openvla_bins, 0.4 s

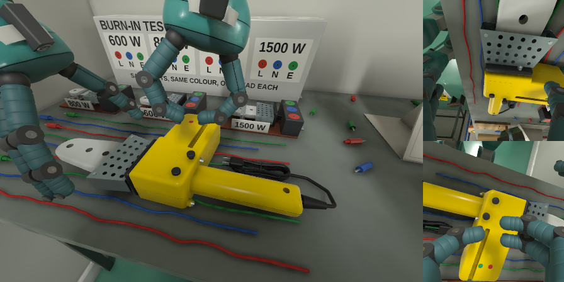R -30 -25 216, -24 88 40, -96 -16 -21, 16, tips 0 -19 129, 12 15 131, -12 15 131. L -142 -2 216, 41 76 51, 20 -62 76, 126, tips 0 75 145, 12 -74 147, -12 -74 147. Base. Head 14 40. Camera 248, 0 -77 -64

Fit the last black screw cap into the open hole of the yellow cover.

127 130 129 153 127 102 27 128 130 128 128 129 129 128 129 129 128 128 128 128 128 128 255 128 128 128 128 128 128 128 128 128 128 128 128 128 128
